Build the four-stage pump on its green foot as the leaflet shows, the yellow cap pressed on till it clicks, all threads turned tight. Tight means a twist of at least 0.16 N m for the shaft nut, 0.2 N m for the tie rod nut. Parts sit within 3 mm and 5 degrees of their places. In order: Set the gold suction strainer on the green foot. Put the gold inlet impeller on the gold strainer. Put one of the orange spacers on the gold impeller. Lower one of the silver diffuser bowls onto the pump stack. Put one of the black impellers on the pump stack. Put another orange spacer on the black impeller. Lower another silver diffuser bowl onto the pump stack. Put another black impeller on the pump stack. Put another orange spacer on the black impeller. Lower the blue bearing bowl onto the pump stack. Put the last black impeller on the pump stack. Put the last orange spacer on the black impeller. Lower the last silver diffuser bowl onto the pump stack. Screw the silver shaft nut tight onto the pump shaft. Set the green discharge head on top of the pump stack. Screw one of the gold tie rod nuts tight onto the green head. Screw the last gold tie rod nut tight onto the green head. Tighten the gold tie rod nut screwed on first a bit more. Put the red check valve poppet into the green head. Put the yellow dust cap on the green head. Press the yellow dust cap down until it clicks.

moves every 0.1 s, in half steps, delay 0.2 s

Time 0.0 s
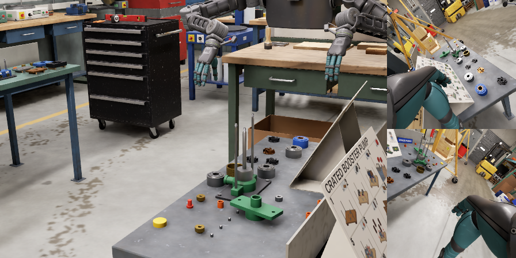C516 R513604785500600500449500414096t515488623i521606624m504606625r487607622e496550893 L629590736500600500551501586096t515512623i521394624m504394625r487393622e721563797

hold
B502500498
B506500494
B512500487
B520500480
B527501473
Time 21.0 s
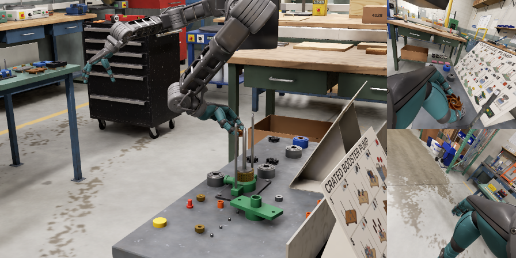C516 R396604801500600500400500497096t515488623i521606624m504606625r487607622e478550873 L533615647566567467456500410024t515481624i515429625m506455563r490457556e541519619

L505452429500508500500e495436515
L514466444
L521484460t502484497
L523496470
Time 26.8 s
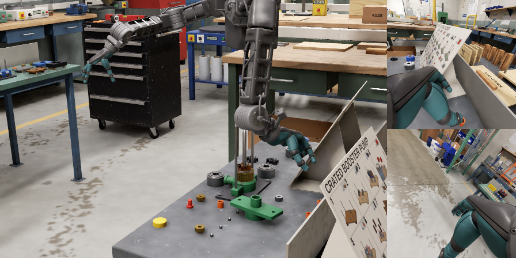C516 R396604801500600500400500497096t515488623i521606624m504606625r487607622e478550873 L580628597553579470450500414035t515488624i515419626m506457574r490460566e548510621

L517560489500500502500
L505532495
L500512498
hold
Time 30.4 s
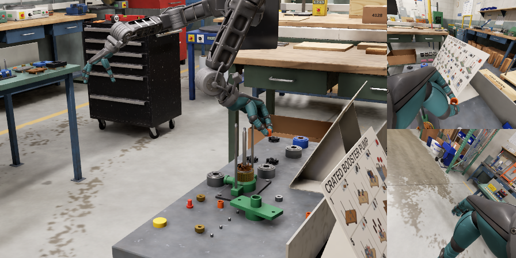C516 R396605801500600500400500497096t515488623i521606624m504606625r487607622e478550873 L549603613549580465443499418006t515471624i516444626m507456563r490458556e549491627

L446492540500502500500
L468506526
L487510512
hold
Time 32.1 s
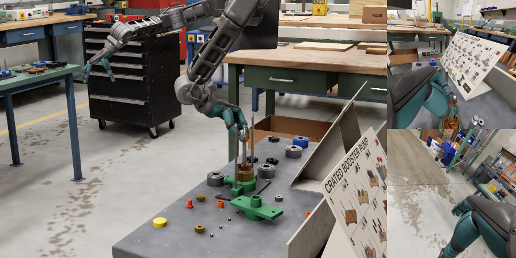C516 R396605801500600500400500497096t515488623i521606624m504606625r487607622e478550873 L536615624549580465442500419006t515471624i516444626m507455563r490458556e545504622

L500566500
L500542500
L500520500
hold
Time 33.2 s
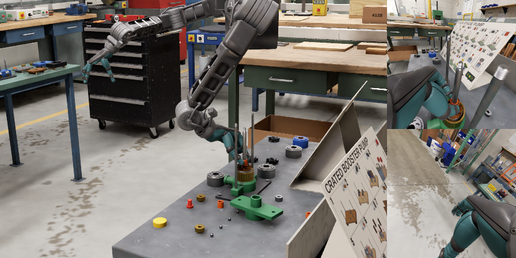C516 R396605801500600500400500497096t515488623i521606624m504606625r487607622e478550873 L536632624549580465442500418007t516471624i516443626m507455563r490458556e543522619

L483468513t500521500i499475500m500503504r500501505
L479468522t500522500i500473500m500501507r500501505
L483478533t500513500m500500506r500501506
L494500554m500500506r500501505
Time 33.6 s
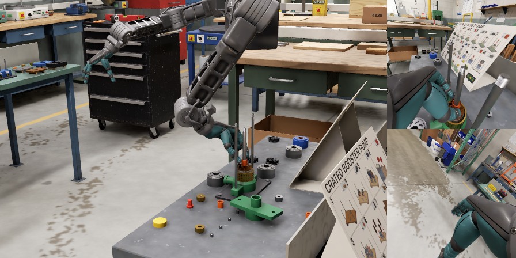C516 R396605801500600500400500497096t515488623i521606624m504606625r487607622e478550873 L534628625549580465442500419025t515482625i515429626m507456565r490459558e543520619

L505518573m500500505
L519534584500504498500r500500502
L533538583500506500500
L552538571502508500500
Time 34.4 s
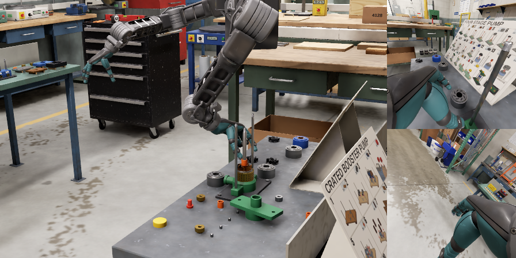C516 R396604801500600500400500497096t515488623i521606624m504606625r487607622e478550873 L542635650547580463438500422047t515496625i515411626m507457574r490460566e543528619

L541530501502502500500
L519520498
hold
hold
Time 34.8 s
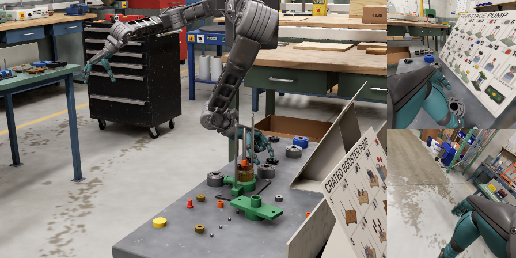C516 R397605801500600500400500497096t515488623i521606624m504606625r487607622e478550873 L555642652546580461435500424047t515496625i515411626m507457574r490460566e544530619

hold
L498524500t500489500i500511500
L498546500
L500542502t500490500i500510500
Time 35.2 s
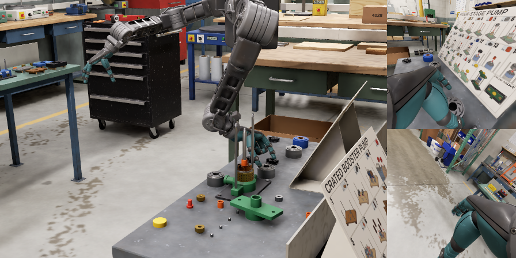C516 R396604801500600500400500497096t515488623i521606624m504606625r487607622e478550873 L556643652546580462435501424047t515496625i515411626m507457574r490460566e544530619

L500522502t500498500i500502500
L500508500t499493499i500507499m500500498r500500498
Lt499491499i500508499m500500497r500500497
Lt500489499i501511499m500500497r500500497
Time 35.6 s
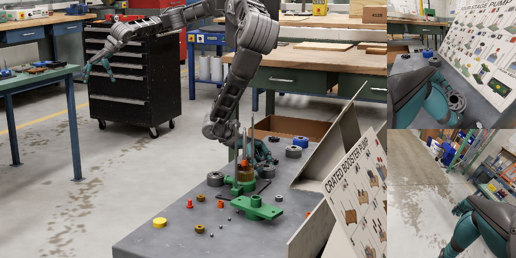C516 R396604801500600500400500497096t515488623i521606624m504606625r487607622e478550873 L555650652546580462435501424035t516488625i515419626m507457574r490460566e545537620

Lt500487499i501513499m500500497r500500497
L500498500t500486498i501514498m500500497r500500497
L498482500t500484498i501515498m500500497
L496466501t500483498i501516498m500500497r500499498
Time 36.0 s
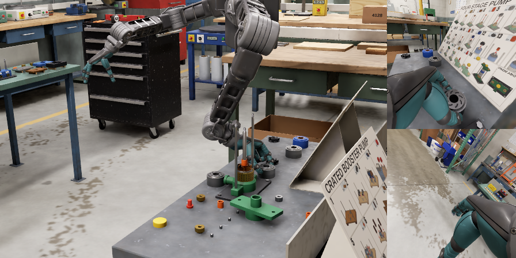C516 R396605801500600500400500497096t515488623i521606624m504606625r487607622e478550873 L555650652546580462435501424034t516487625i515420626m507457571r490460562e545538620

L480458500t502482498i502517498m500500497r500499498
L463458500498498500500t502481497i502518497r500499498
L437450497498496500500t502480497i502520497m500499498r500499498
L422442491500494500500t502479496i502521496m500499498r500499498
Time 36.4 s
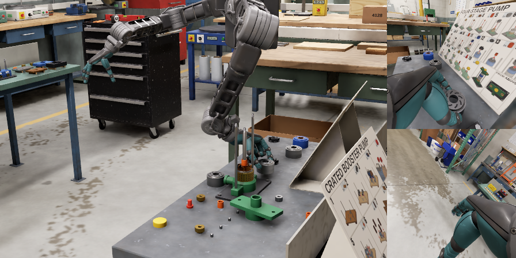C516 R396605801500600500400500497096t515488623i521606624m504606625r487607622e478550873 L554644652546580462435501424034t514487624i515420626m507456567r490459559e544533619

L418432482500494500500
L426424474500492500500
L440416466500492500500
L451412461500492500500
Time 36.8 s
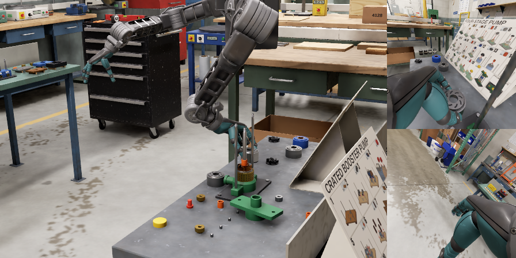C516 R396604801500600500400500497096t515488623i521606624m504606625r487607622e478550873 L542635651547580463437500422034t514486624i515420625m507456564r490458557e543527619

L463408455500490500500m500499499r500499499
L472406449500490500500
L488408444500492498500
L498414442500492498500
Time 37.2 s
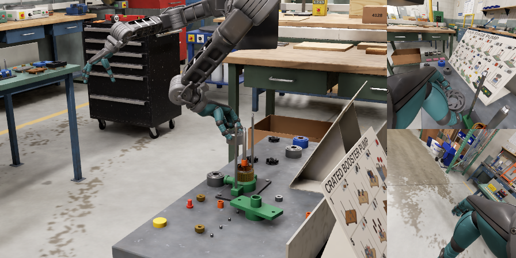C516 R396604801500600500400500497096t515488623i521606624m504606625r487607622e478550873 L529615644549580466443500418034t514487624i515420625m507455564r490457556e544513620

L510432447
L516452452498496500500
L523474460
L526490465500498500500
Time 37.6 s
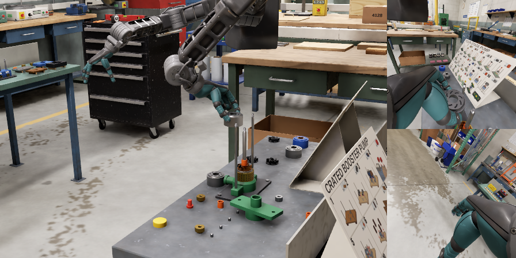C516 R396604801500600500400500497096t515488623i521606624m504606625r487607622e478550873 L528598632551580469447500415034t514487624i515420625m507455563r490457556e547497624

L529506471500498500500
L527516479
L517514489
hold
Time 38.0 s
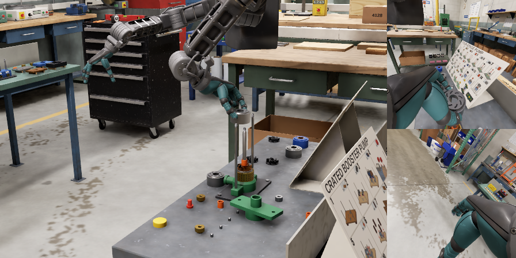C516 R396604801500600500400500497096t515488623i521606624m504606625r487607622e478550873 L533595625551580469449500414034t514487624i515420625m507455563r490457556e550492627

hold
Lt503479497
L500502498
L500520498
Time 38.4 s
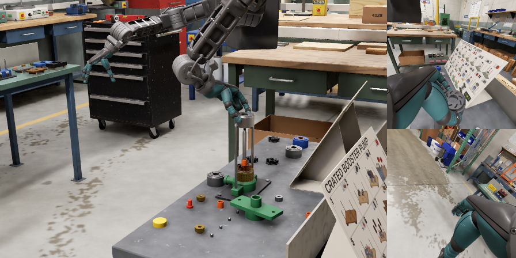C516 R396604801500600500400500497096t515488623i521606624m504606625r487607622e478550873 L535597624551580469449500414034t514487624i515420625m507455563r490457556e550493627

L501542496
L500564498
L500578500
L500586502
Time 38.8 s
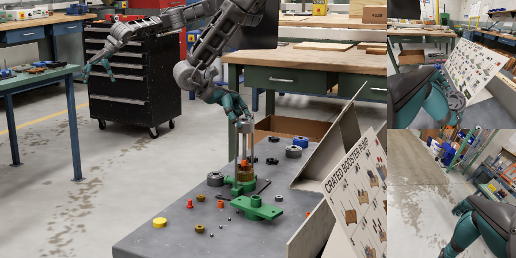C516 R396604801500600500400500497096t515488623i521606624m504606625r487607622e478550873 L535603623551580469449500414034t515487624i515421625m507455563r490457556e548496625

L500586500
L500578500
L500568500
L498552500
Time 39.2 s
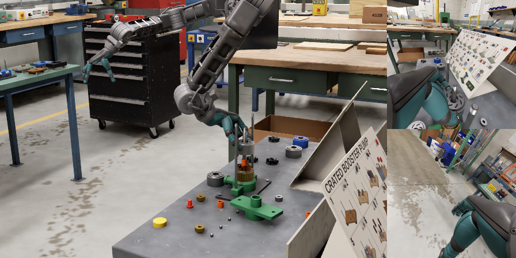C516 R396604801500600500400500497096t515488623i521606624m504606625r487607622e478550873 L535620623552580469449500414034t515487624i515421625m507455563r490457556e545510621

L500536500
L500524500
L500520500
L498512500
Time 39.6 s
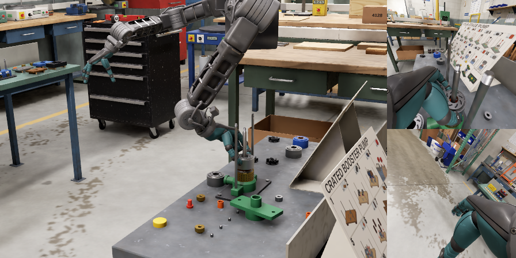C516 R396604801500600500400500497096t515488623i521606624m504606625r487607622e478550873 L535631623552580469449500414034t515487624i515421625m507455563r490457556e544520619

hold
L500500500
hold
Lt501484498i501515498
Lt500494500i500505500
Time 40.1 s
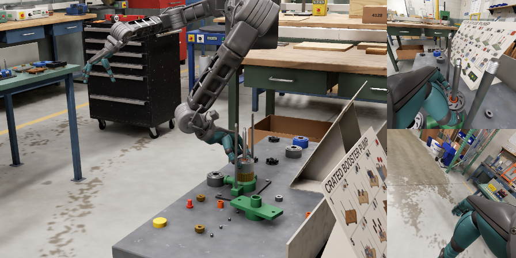C516 R396604801500600500400500497096t515488623i521606624m504606625r487607622e478550873 L535633623551580469449500414034t515487624i515421625m507455563r490457556e544523619

L500498500t500501500i500499500
Lt500503500i500497500
L498496502t500504500i500495500
L484490509t500508500i500491500m500501505r500502504
L469482518t500506500i500494500m500502507r500503506
L466482525t500503500m500502508r500503507
L474486533500498498500m500500506r500501506
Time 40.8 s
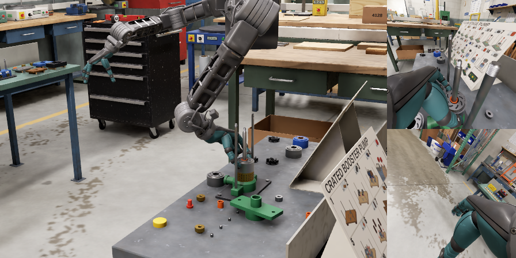C516 R396605801500600500400500497096t515488623i521606624m504606625r487607622e478550873 L534632624551580469449500414043t515493624i515414626m507455564r490457557e544523619

L487494550500494498500
L497500569500488498500m500500502
L510506588498484498500r500500501
L519508600499480496500
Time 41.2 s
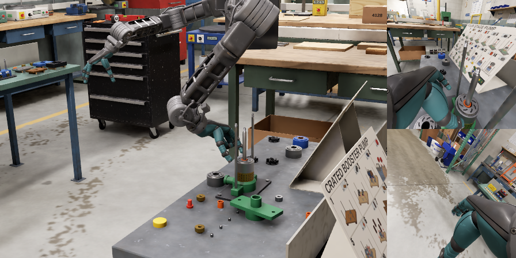C516 R396605801500600500400500497096t515488623i521606624m504606625r487607622e478550873 L529629629552580470450500414047t515496624i515411625m507456573r490460564e543524619

L526512606499476496500
L530512605499472496500
L533512603499470496500
L535512602499468494500
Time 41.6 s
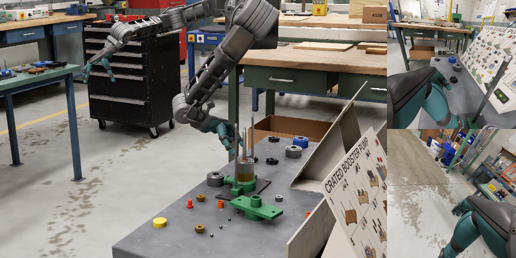C516 R396604801500600500400500497096t515488623i521606624m504606625r487607622e478550873 L533630650558578476462500407047t515496624i515411625m507457574r490460566e543526619

L537512602499466494500
L541512601499466494500
L542510599501466494500
L544510600501466494500
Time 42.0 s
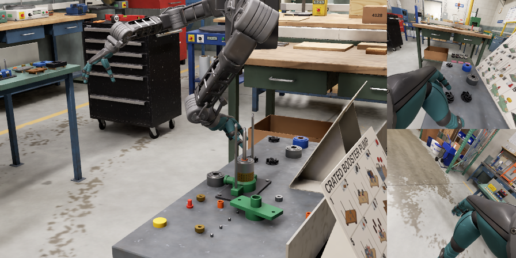C516 R396604801500600500400500497096t515488623i521606624m504606625r487607622e478550873 L541633672565575489483500401047t515496624i515411625m507457574r490460566e543528619

L544510598501466494500
L544512598501466494500
L546512598501466494500
L546512598501466494500
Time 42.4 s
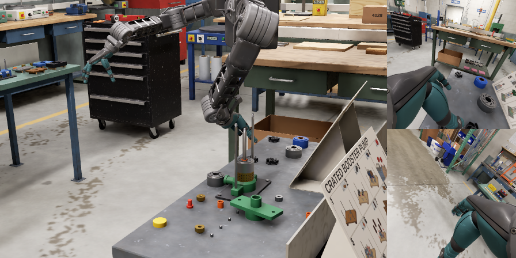C516 R396604801500600500400500497096t515488623i521606624m504606625r487607622e478550873 L550635693569572505507500400047t515496624i515411625m507457574r490460566e544532619

L549512597501468494500
L549514595503472497500
L551518595503474497500
L549522595503476497500
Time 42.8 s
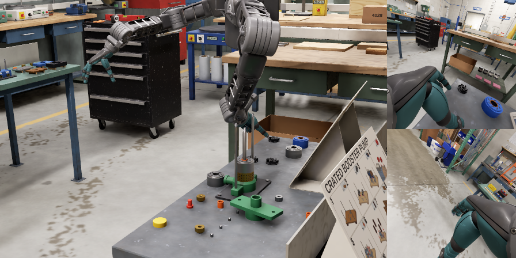C516 R396604801500600500400500497096t515488623i521606624m504606625r487607622e478550873 L560637713569569522530500405047t515496624i515411625m507457574r490460566e547540620

L543528583500480498500
L535532567500486498500
L525534546500490498500
L514532528
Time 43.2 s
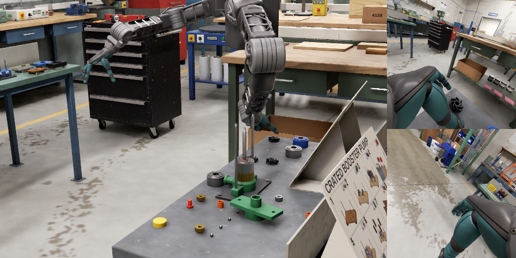C516 R396605801500600500400500497096t515488623i521606624m504606625r487607622e478550873 L570642732566567534546500411047t515496624i515411625m507457574r490460566e552555624

L506522511
hold
hold
L500500500
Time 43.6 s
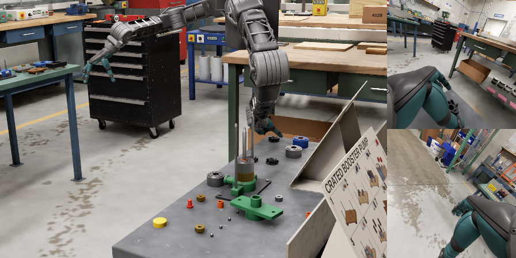C516 R396604801500600500400500497096t515488623i521606624m504606625r487607622e478550873 L574648739565566537550500413047t515496624i515411625m507457574r490460566e555563628

hold
hold
L500518498t500495500i500505500
L500532498502500502500t500489500i500511500
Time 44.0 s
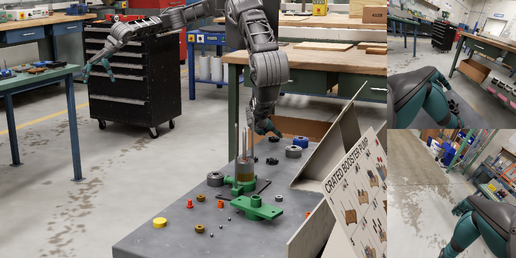C516 R396605801500600500400500497096t515488623i521606624m504606625r487607622e478550873 L574648739565566537550500413047t515496624i515411625m507457574r490460566e555563628

L500530500t500489500i500512500
L500516500t500490500i500512500
Lt500491500i500505500
L500502498t500491500i500506500
